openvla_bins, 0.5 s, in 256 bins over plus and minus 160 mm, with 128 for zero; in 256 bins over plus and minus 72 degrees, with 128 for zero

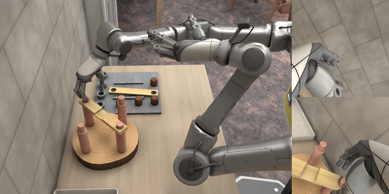R -199 -16 1144, 3 73 68, -81 41 -41, 56, tips 13 14 134, 26 86 136, 7 87 136, -11 45 65. L 70 -191 808, -44 -70 57, 88 -45 12, 104, tips 9 10 133, 25 -112 135, 6 -113 135, -11 -113 131. Camera 1024, 0 -72 -69

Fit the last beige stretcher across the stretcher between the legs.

161 91 146 129 155 153 140 128 128 128 128 128 128 128 128 128 128 127 131 128 128 128 128 128 128 255 128 128 128 128 128 128 128 128 128 128 128 128
